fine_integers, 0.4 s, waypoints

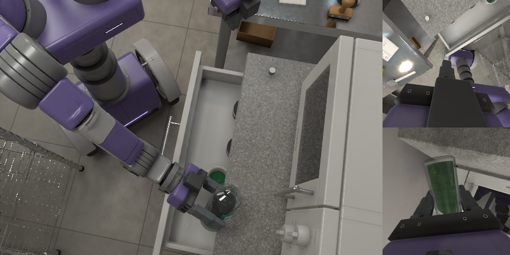R 697 60 235, 88 42 -21, -47 78 -43, 60. L 378 295 371, 0 0 -100, 0 -100 0, 0. Camera 675 -11 1040, -22 14 -97, 56 83 0
69660,5978,23494,-7676,16059,-79,5971,37762,29519,37110,31411,3,-31,0

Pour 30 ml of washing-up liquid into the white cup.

72916,9056,23822,-6402,16588,3085,5004,37742,29516,37119,31416,0,-1,0
